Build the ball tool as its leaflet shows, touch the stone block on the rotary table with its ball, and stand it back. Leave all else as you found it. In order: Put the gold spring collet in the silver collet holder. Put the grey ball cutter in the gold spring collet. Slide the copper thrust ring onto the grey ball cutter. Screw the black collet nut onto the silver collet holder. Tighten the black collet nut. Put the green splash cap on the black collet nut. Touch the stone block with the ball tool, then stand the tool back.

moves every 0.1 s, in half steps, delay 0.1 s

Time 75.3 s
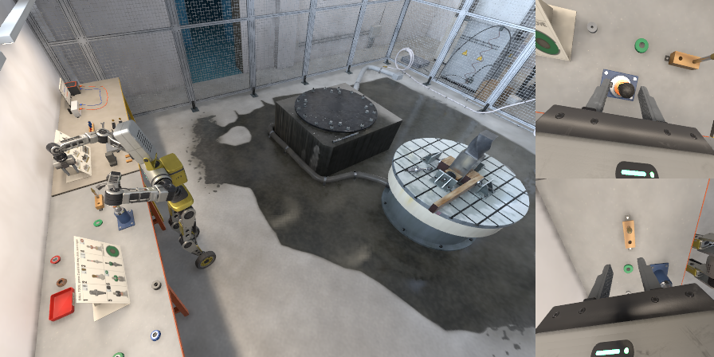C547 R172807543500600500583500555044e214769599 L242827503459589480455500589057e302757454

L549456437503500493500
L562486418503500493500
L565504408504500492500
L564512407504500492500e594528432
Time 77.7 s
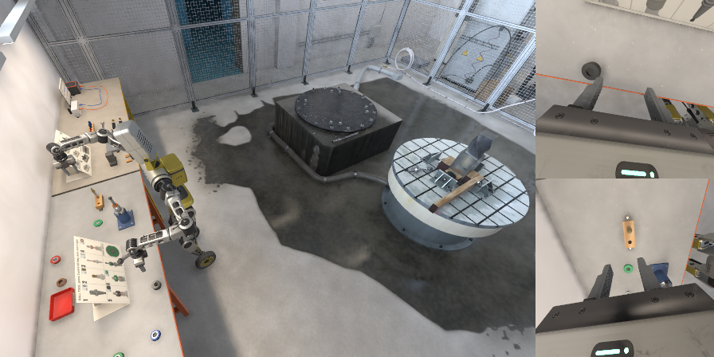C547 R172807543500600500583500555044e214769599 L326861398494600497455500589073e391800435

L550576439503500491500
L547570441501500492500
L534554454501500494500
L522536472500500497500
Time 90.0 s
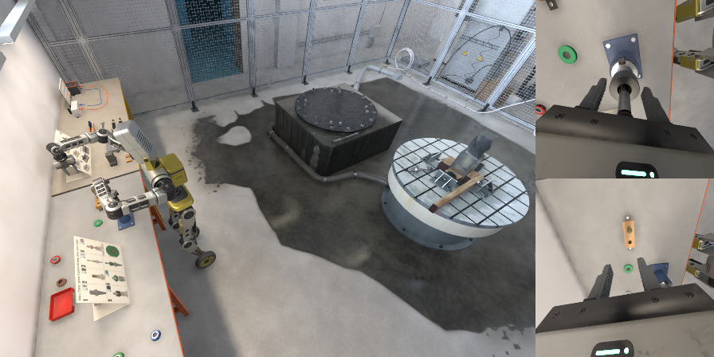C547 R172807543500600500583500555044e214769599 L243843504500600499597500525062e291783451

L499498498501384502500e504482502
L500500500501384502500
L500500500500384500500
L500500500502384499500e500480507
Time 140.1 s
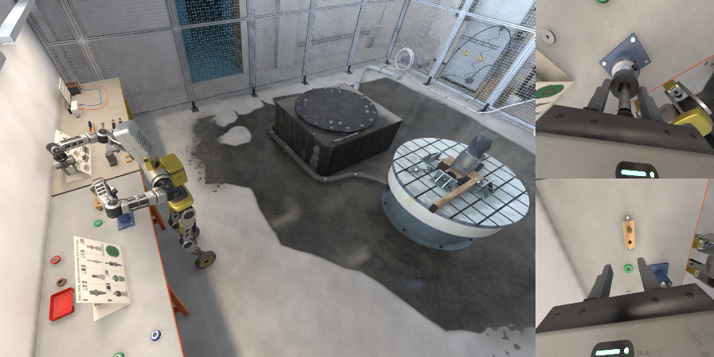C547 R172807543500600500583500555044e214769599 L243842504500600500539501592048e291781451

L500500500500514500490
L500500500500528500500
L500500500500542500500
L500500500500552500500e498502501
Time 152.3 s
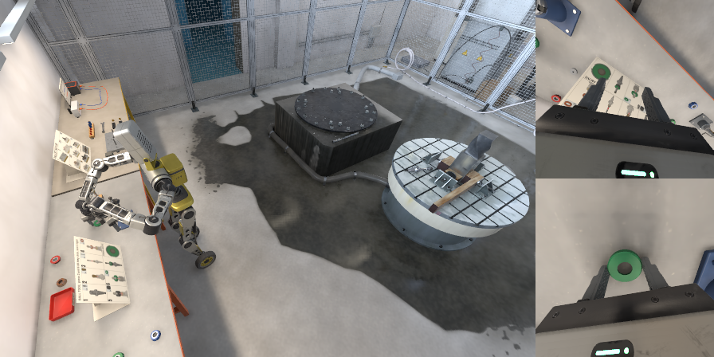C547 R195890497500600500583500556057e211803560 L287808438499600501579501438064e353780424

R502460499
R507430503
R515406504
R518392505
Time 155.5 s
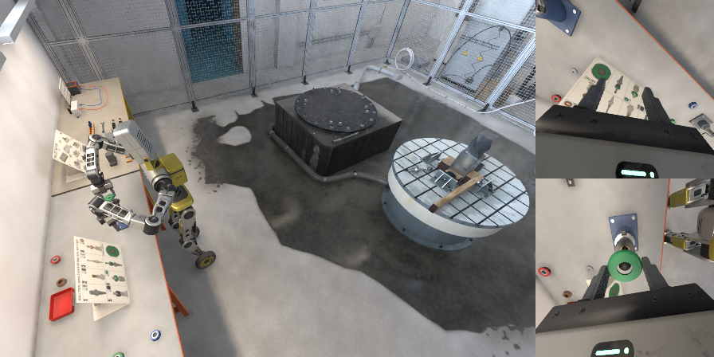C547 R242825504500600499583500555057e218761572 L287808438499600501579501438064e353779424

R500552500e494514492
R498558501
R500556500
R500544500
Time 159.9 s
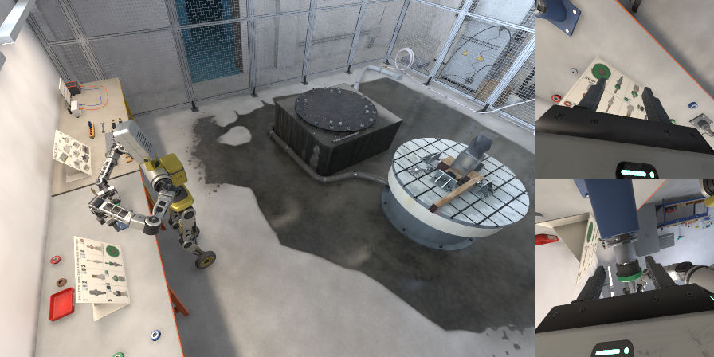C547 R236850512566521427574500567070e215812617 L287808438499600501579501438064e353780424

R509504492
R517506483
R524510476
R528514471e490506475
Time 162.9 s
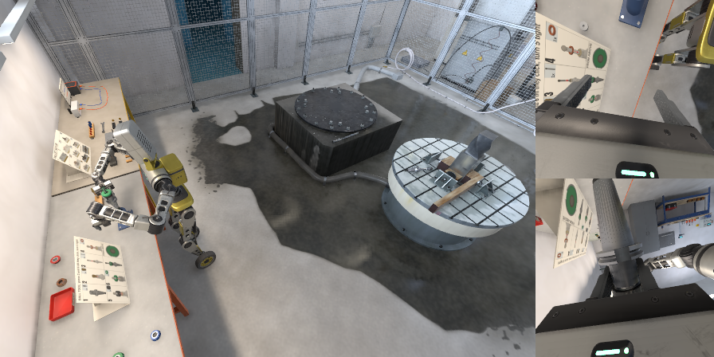C547 R247823500566522428574499567039e212802612 L283803439477595522573502568110e361780425

L492488499510426515500e539506507
L491488497509426516500e540502509
L491488494509426516500
L491488494504426517500
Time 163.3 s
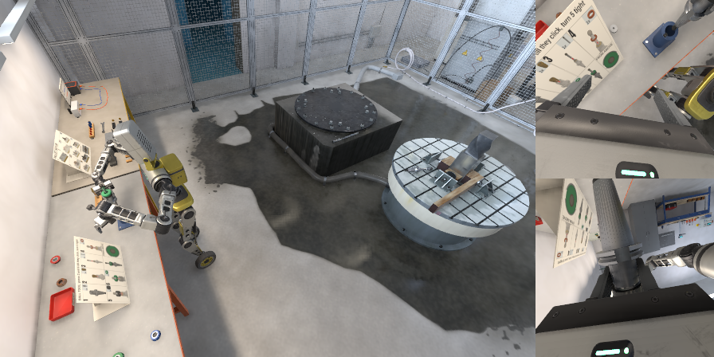C547 R247823500566522428574500567039e212802612 L280800438458590510526501597110e369781426

R498496501499500498500 L492488491501428519500
L494488492500430517500
R501494502 L496488491500432517500
L498492494499448513500
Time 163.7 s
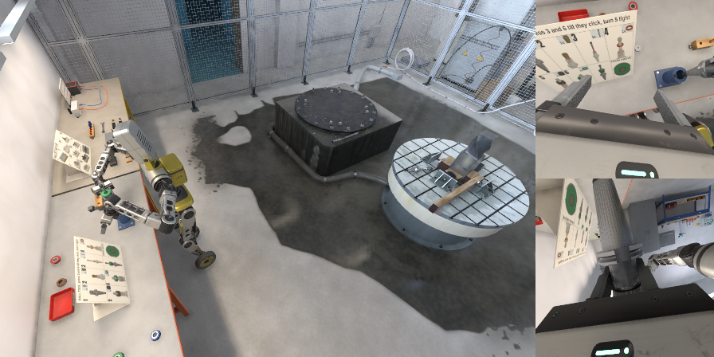C547 R247823500566521428574499567039e212802612 L279798437448585488480502598110e371781427

L499494496500468507500
L500496497501484504500
hold
L501500502
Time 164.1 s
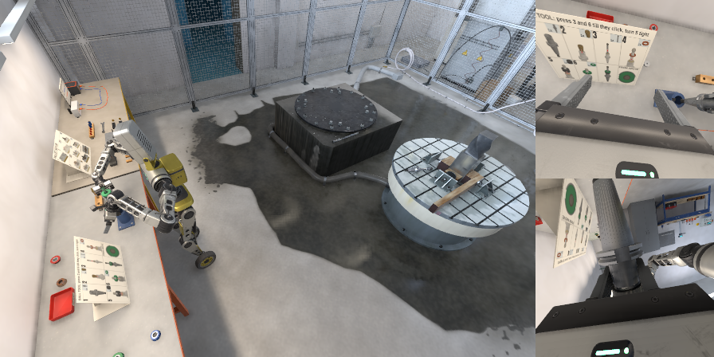C547 R247823500566521428574499567039e212802612 L278797436447582476459500591110e370780427

hold
hold
B498500503
L503500500 B494500510
B489500518
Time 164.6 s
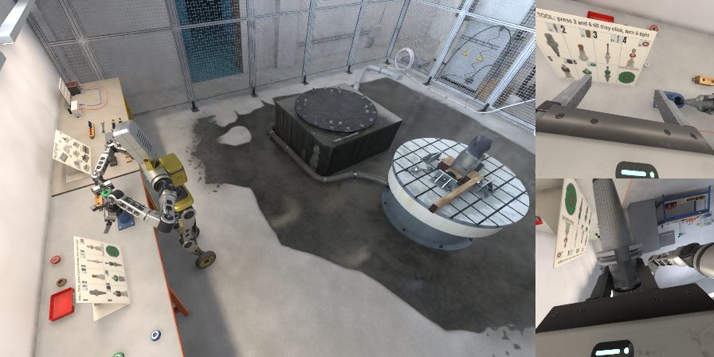C547 R247823500566521428574499568039e212802611 L279797436448582476458500591110e373780428

B484500525
B480499531
B476499538
B472499545
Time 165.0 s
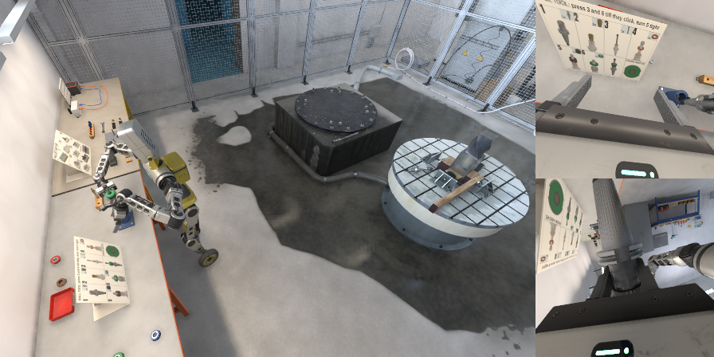C547 R259823498573521435567499574039e213802606 L297797437450582471450500587110e390780438

R503494500 L506498501 B468499551
B465498557
B462498562
B459497566
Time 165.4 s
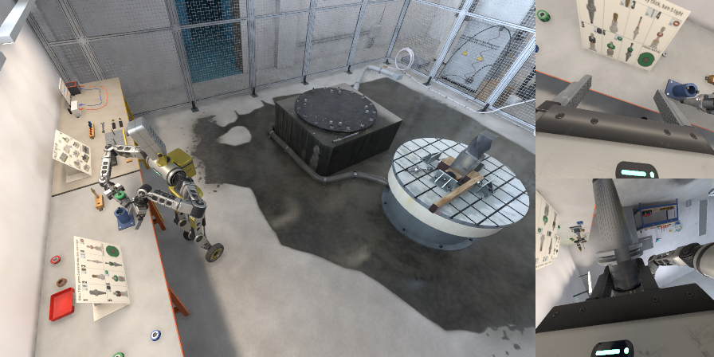C547 R280823498583521448553499585039e216802596 L328797444456582463436500577110e419780461

B456497570
R502492503 B454497575
B452497578
B450496581
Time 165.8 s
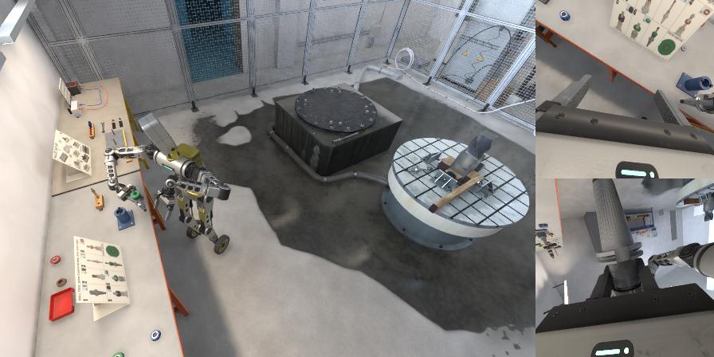C547 R306823502592521468533499594039e223802584 L365797461465582454421500561110e450780497

L501500502 B449496583
B448496584
B447496584
R498494501499498498500 B447496585
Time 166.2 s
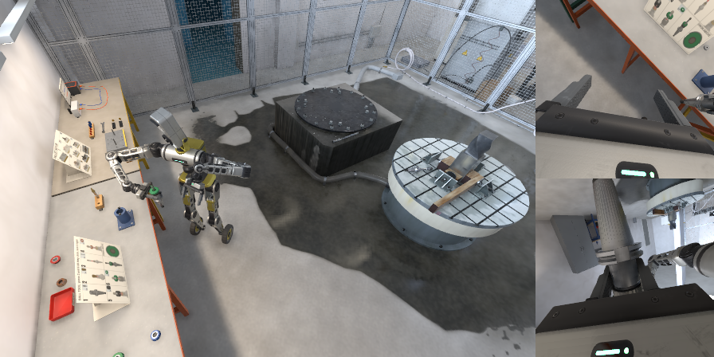C547 R331823513597521489512499599039e233802573 L397797485476582448409500542110e475780546

B448496584
B449496583
B450496581
B451496579
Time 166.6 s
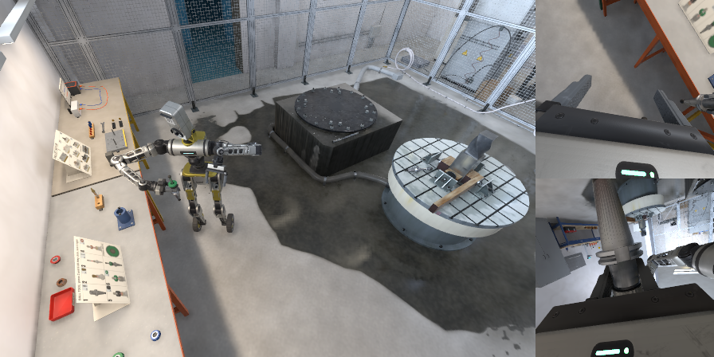C547 R356823531597521514486499599039e246802565 L427797521489582443402500518110e487780599

B453497576
B455497573
B458497569
B460497564
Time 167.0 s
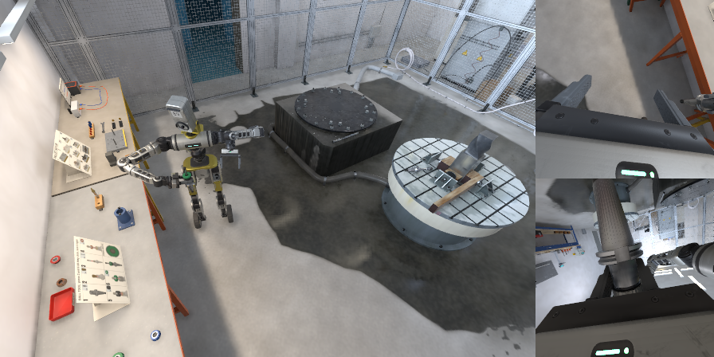C547 R375823555590521538461499592039e258802560 L446797563504582442400500493110e486780647

R497494500500502500500 B464498559
B467499553
B471499547
L499500498 B475499541
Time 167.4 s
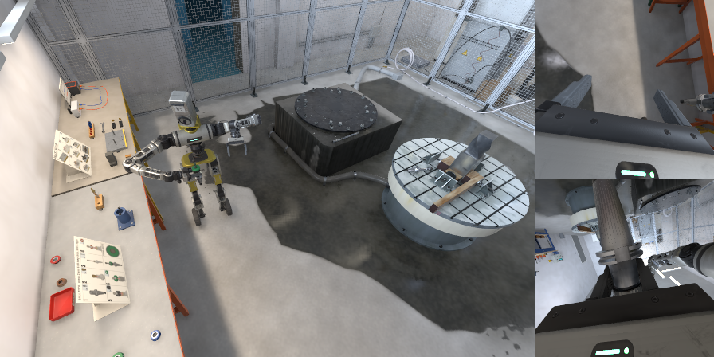C547 R384823573583521551448499585039e268802559 L453797592513582444403500477110e478780681

B479499535
B483500528
R497494500 B487500520
B491500513
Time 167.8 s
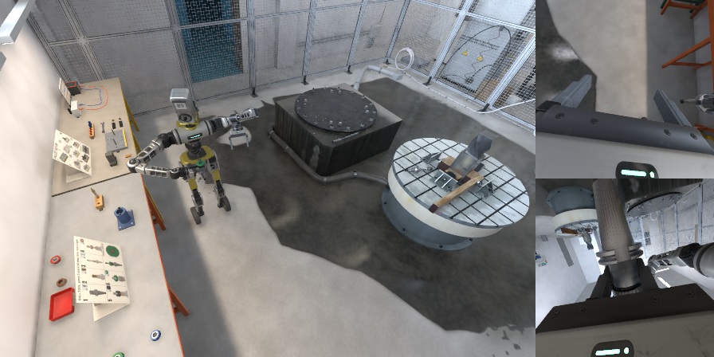C547 R387823583578521558440499580039e273802559 L454797608518582445405500468110e472780699

L496500498e497492500
B501500502
B505500502
B508500505
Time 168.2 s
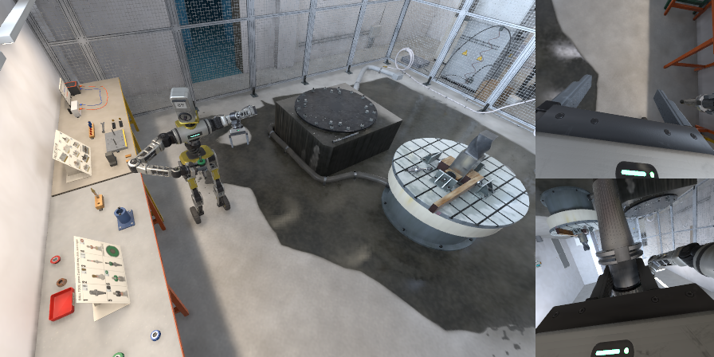C547 R387823584578521559439499580039e274802558 L454797609519582445406500467110e471779700

L501500502 B511500507
B514500509
B518500511
B522501513
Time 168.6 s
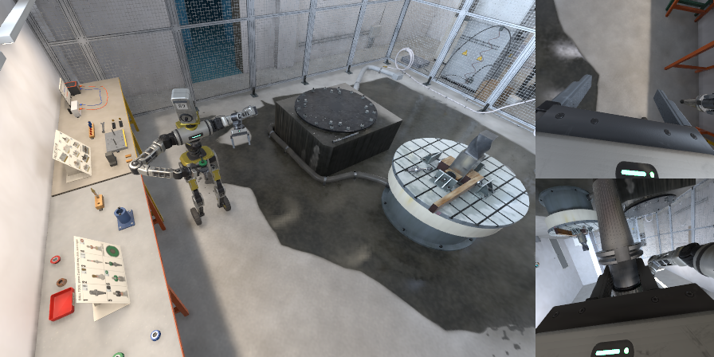C547 R392823580576521561438499578039e280802551 L458797607520582446406500465110e473779699

B525501515
L501500502 B528500517
B532500519
B535501520
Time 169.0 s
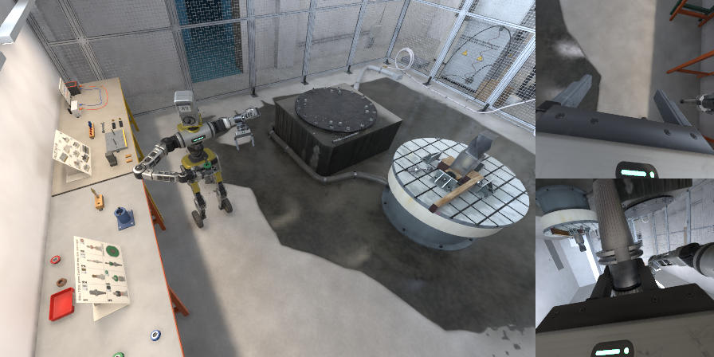C547 R402823573573521565434499575039e292802538 L467797603523582447408500461110e478779695

B538501522
B541501524
B544501526
B547501528
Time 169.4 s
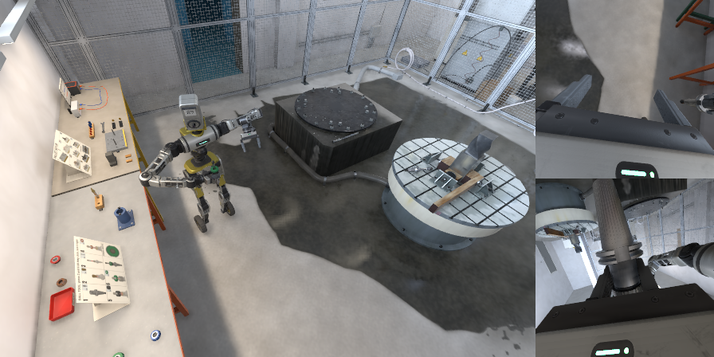C547 R418823563569521569429499570039e311802520 L481797598526582449411500455110e486779690

L501500502 B550501530
B552501531
B555502532
B557502534
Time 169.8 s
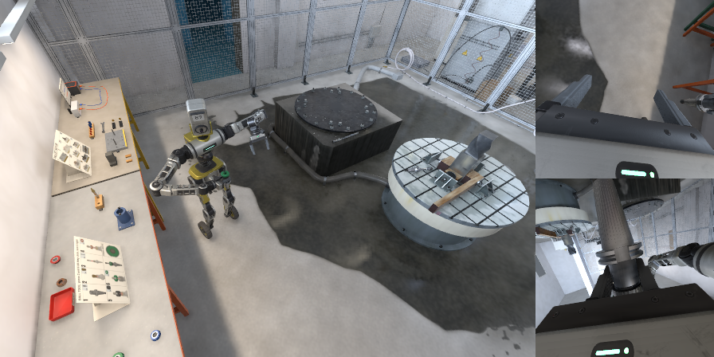C547 R439823552562521575423499564039e338802499 L499797592531582451415500447110e495779684

B560502535
B562502536
B564502538
B565502539
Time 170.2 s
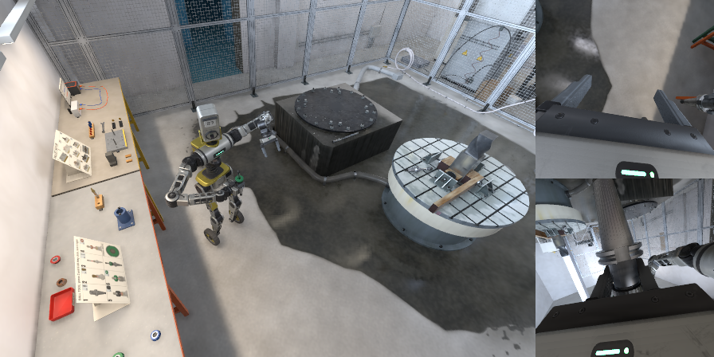C547 R470823539553521582416499554039e371802477 L524797587536582455423500437110e508779678

B567503540
B569503541
B571503542
B572502542
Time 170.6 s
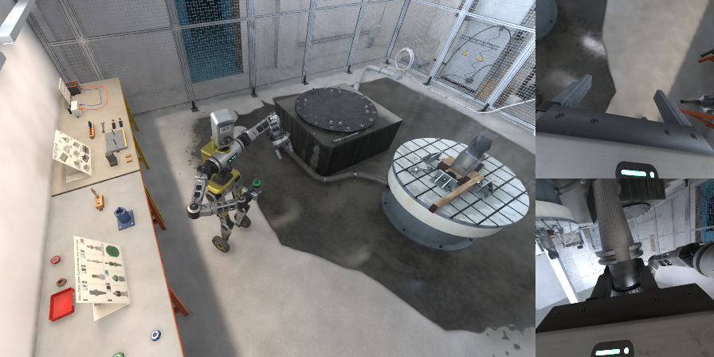C547 R502823531542521588410499543039e412802457 L549797585542582460431500428110e522779674

B573503543
B574503544
L500500503 B576503545
B576503545
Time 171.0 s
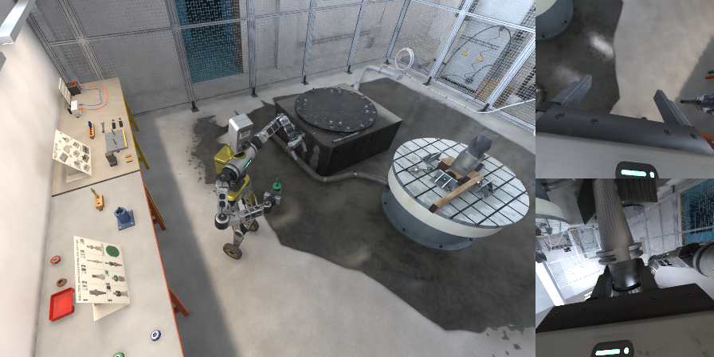C547 R532823527532521592405499532039e457802441 L573797586546582465440500420110e538779671

B576503545
R498494501 B577503545
B577503546
B577503546
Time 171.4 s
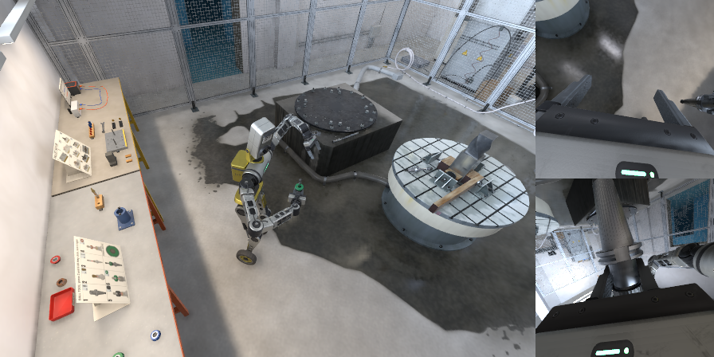C547 R569823527519521596402499519039e506802432 L602797591550582472451500413110e555779670

B577503545
B577503545
B577504545
B576504545
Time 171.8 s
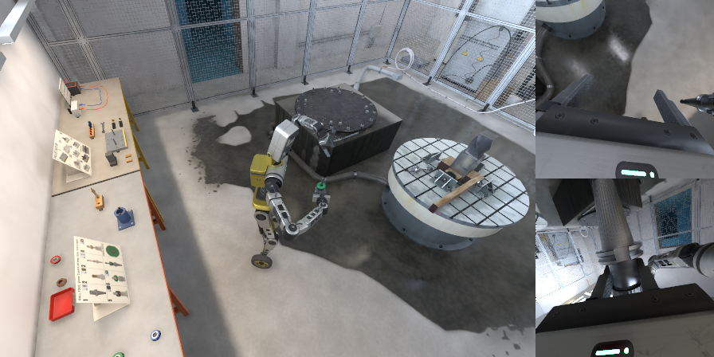C547 R610823532504521598400499504039e556802429 L632797600554582480465500406110e572779671

B575503544
B574502544
B573503543
B572503543
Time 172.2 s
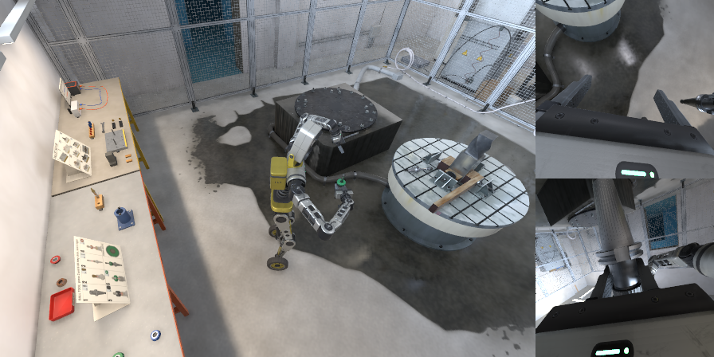C547 R640823541492521597400499492039e605802432 L654797611556582486476500403110e588779675

B570503542
B569502541
B568502540
B566502539
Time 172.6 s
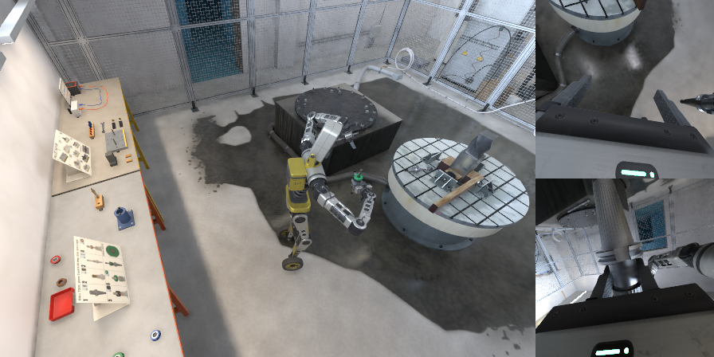C547 R671823554480521596402499480039e649802442 L676797625557582493489500401110e603779680

B563503537
B561502536
B560502535
B557502534
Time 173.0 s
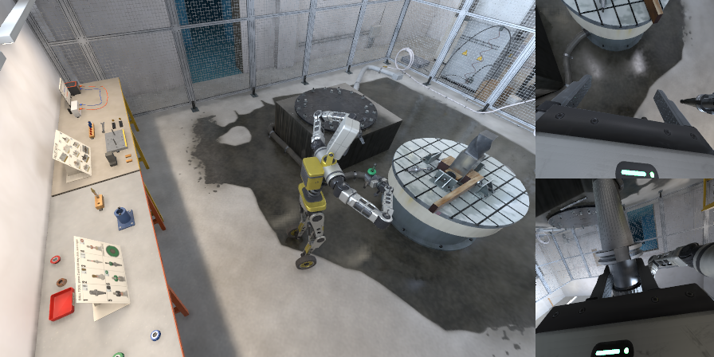C547 R700823570468521592405499468039e687802454 L696797642558582501501500400110e615779687

B555502532
B552501531
B549501530
B546501528
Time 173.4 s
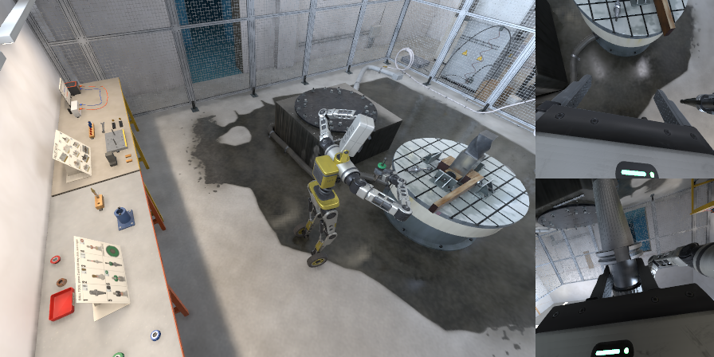C547 R720823585460521589409499459039e719802469 L710797656557582506511500401110e625779693

B544501526
B541501524
B538501522
B535501520
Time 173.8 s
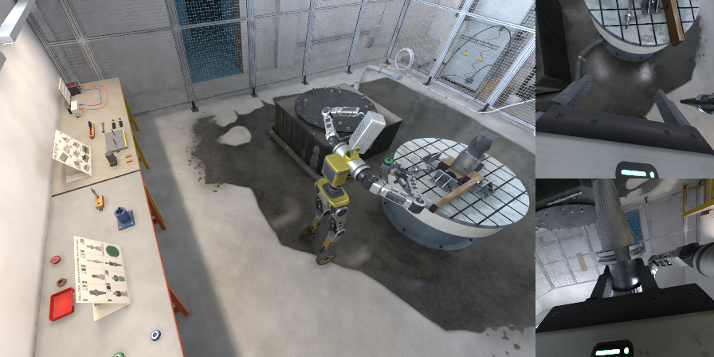C547 R734823597454521586412499453039e742802482 L719797667557582510517500401110e632779699

B532500518
L499498498 B528500517
R498494497 B524500515
R498494497 B521500513
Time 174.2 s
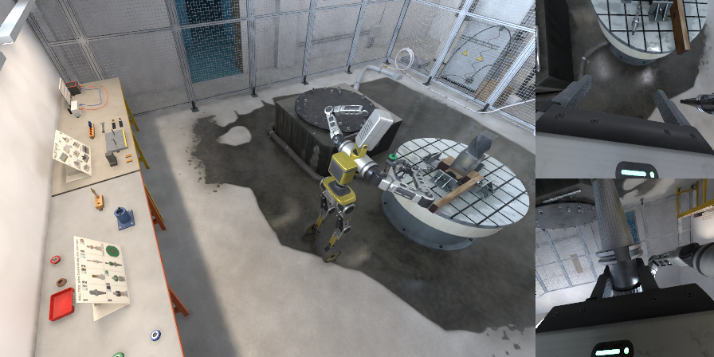C547 R745823608449521583415499448039e758802492 L726797677556582513523500403110e637779703

B518500510
B515500508
B511500507
B508500505
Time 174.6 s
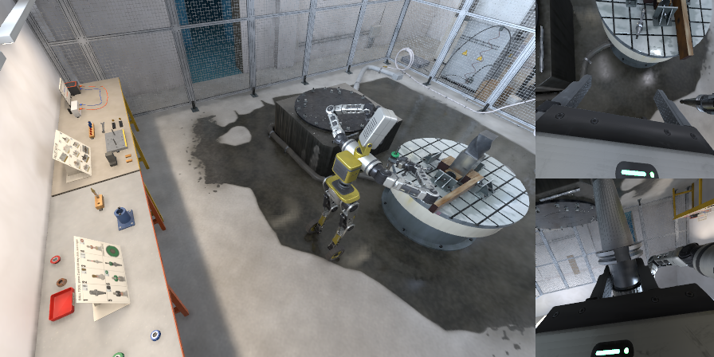C547 R750823613447521582416499446039e766802497 L730797682556582515525500403110e640779705

hold
hold
hold
hold
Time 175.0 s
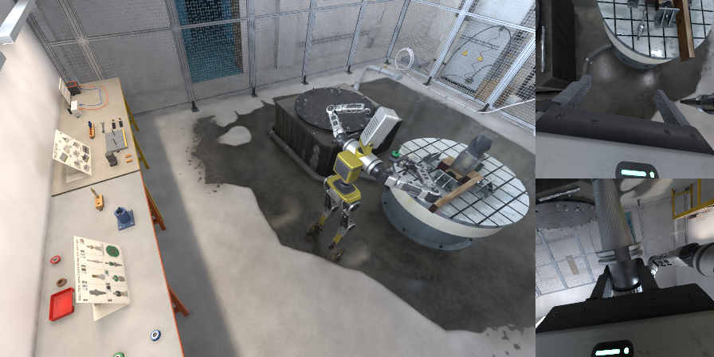C547 R751823613446521582416499445039e767802498 L730797682556582515526500403110e640779705

hold
hold
B502500500
B508500501
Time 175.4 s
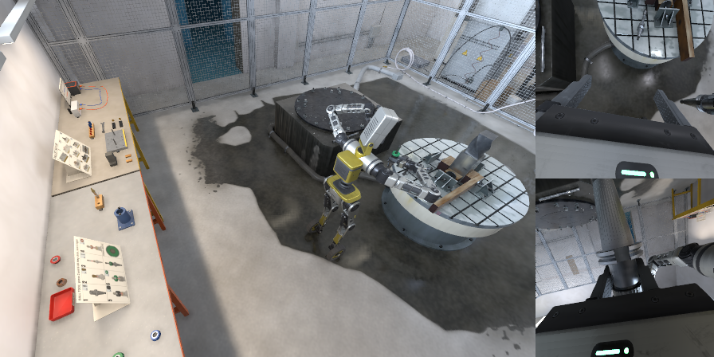C547 R751823613446521582416499445039e767802498 L730797682556582515526500403110e640779705

B516500503
R503496500 B525500505
B534500507
B542500508
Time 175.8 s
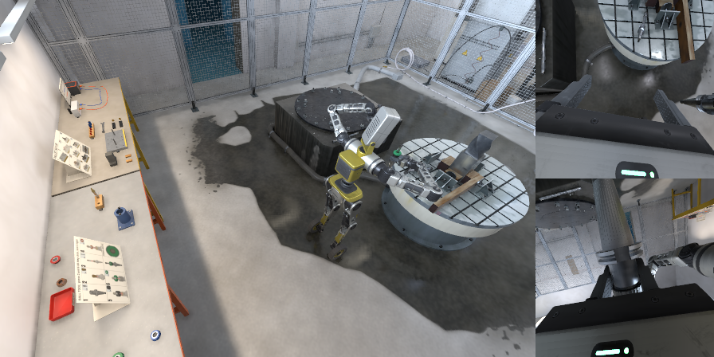C547 R757823618446521581417499445039e777802504 L736797686556582516527500404110e647779710

B549501509
B554501510
B559501511
B564500512
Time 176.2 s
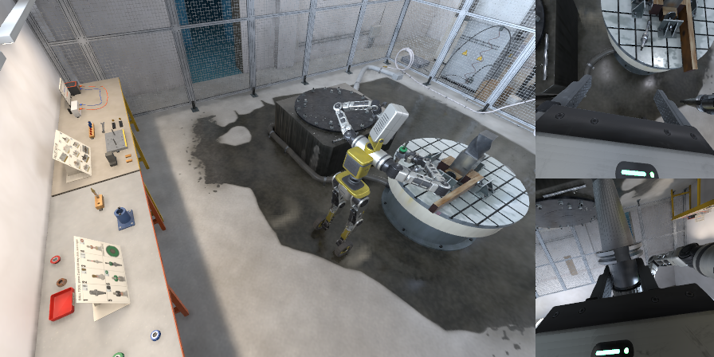C547 R778823633443521579419499442039e799802518 L754797701555582517530500405110e663779720

B568500512
B570501513
B570501513
B570501513
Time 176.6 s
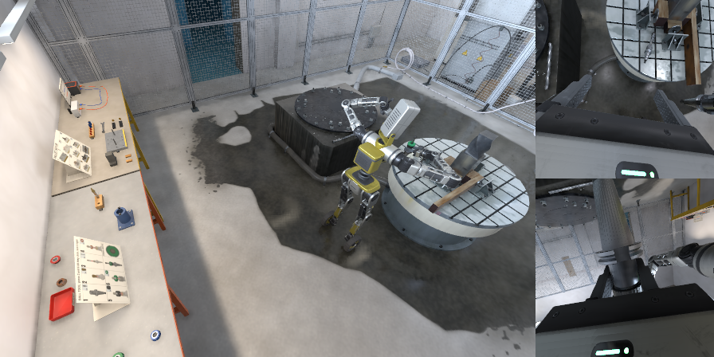C547 R802823652440521577421499439039e828802538 L776797719554582519534500406110e684779734

B569501513
B568501513
B564501512
B560500511
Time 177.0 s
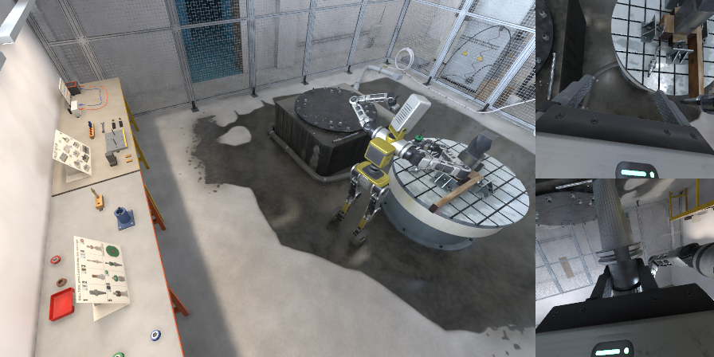C547 R825823671437521575423499436039e855802558 L796797737553582521537500407110e704779749

B555500510
B549500509
B541501508
B534501506
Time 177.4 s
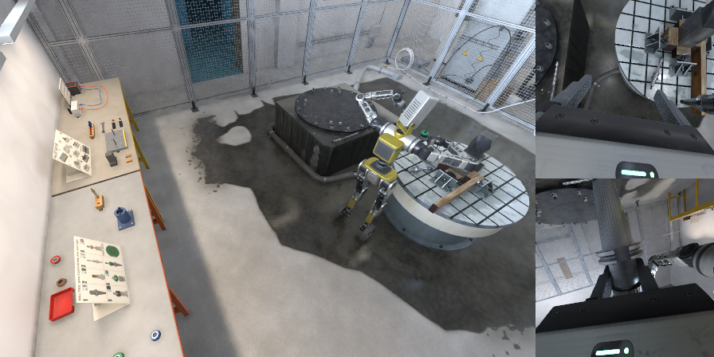C547 R840823684435521573425499434039e874802574 L810797749553582523539500408110e718779760

B526500505
B518500503
B509500502
hold
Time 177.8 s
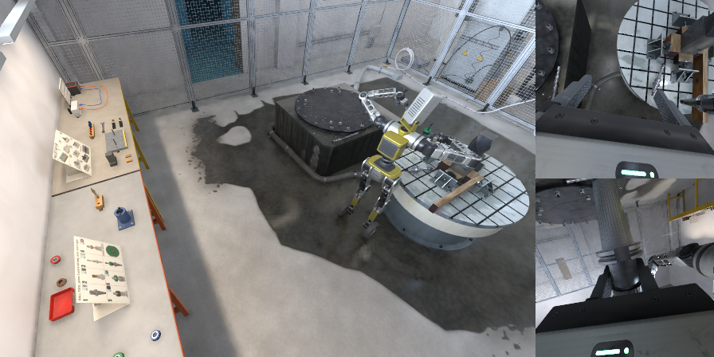C547 R848824692434521572426499433039e882802580 L816797756552582523541500409110e724779765

hold
hold
hold
hold
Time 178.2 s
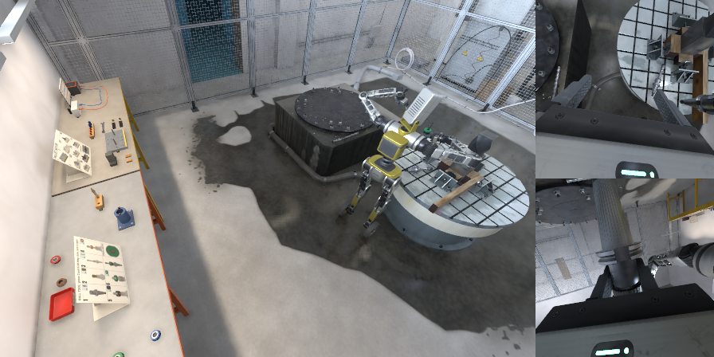C547 R847823691434521572426499433039e882802580 L816797756553582524541500409110e723779765

hold
R502496499500502500500
R519500496493508497500
R541506493485516493500
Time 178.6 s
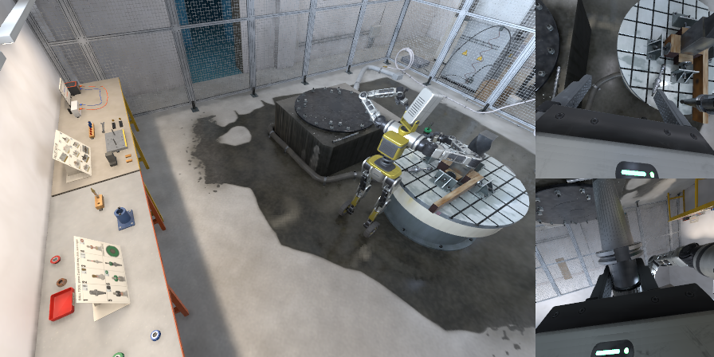C547 R849824691436524573424498435039e882801579 L816797756553582523541500409110e723779765

R574514487474528487500
R601524484461538483500
R620526480457544481500
R623524478457546481500
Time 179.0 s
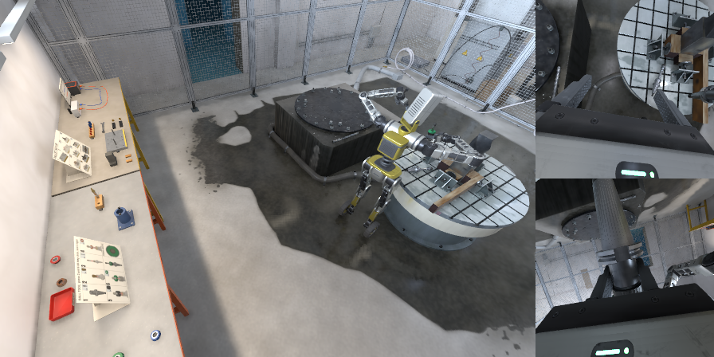C547 R869830688460550577410494457039e880792575 L816797756553582524541500409110e723779765

R624524475456548479500e495438511
R624522475457548481500
R624518475469552487500
R622516476479558495500e503486515
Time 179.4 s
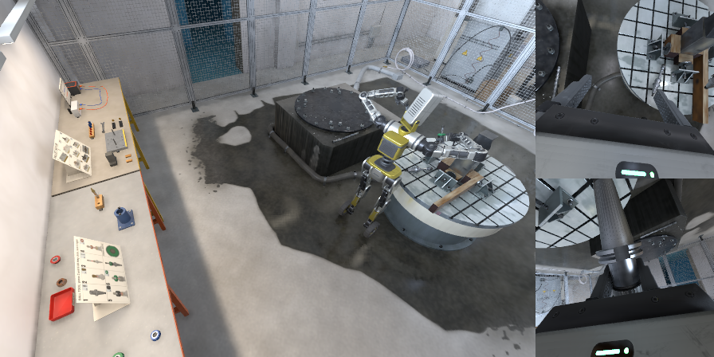C547 R895837683494575566400497493039e879782579 L816797756553582524541500409110e723779765

R622514476488560501500e507502517
R622514476492562503500e509504520
R619514475492562503500e512506528
R617514475491560501500e516504540
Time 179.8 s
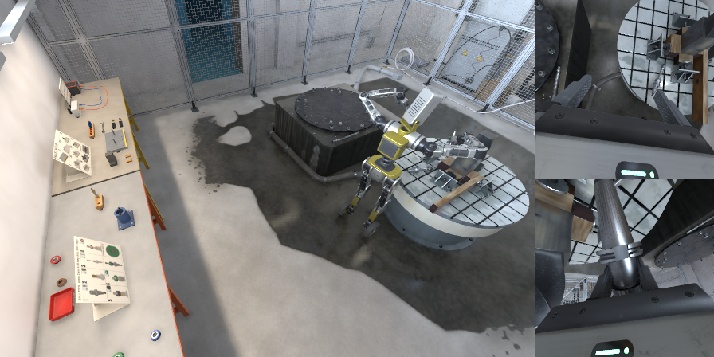C547 R918842679517580558406496533039e881783583 L816797756553582524541500409110e723779765

R618514474491560501500
R618512474494560502500
R614510474494560502500
R605508473491556501500e515518567
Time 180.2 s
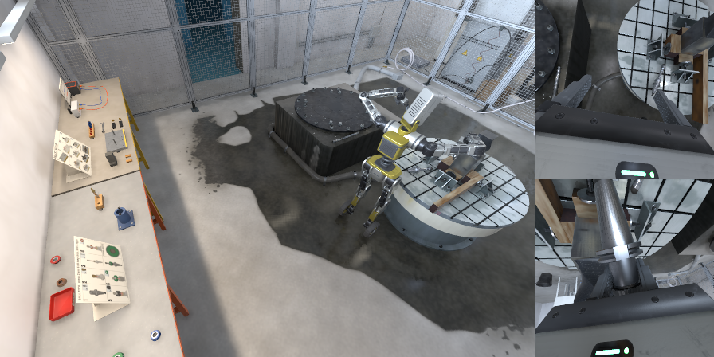C547 R943848674537583541430497571039e885783595 L816797756553582524541500409110e723779765

R581504480493542500500
R551498486496528501500
R523490494499514498500
R504486499
